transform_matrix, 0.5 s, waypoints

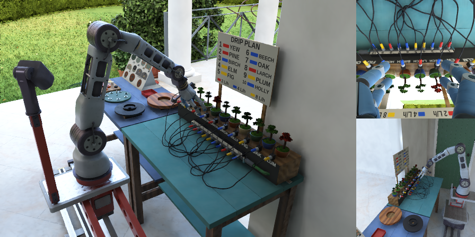R 277 -569 263, -2 -51 -86, 100 -4 1, 97, tips 18 -56 147, 18 56 147, -18 56 147, -18 -56 147. Base. Camera -831 299 915, 73 -50 -46, -56 -83 0
matrix: 0.039 0.999 -0.017 0.277 0.860 -0.042 -0.508 -0.569 -0.508 0.005 -0.861 0.263; gripper: 0.097; thumb: 0.018 -0.056 0.147; index: 0.018 0.056 0.147; middle: -0.018 0.056 0.147; ring: -0.018 -0.056 0.147
base: 0.000 0.000 0.000

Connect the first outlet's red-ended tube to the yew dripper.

matrix: 0.038 0.999 -0.024 0.258 0.834 -0.045 -0.549 -0.560 -0.550 0.001 -0.835 0.271; gripper: 0.126; thumb: 0.018 -0.074 0.147; index: 0.018 0.074 0.147; middle: -0.018 0.074 0.147; ring: -0.018 -0.074 0.147
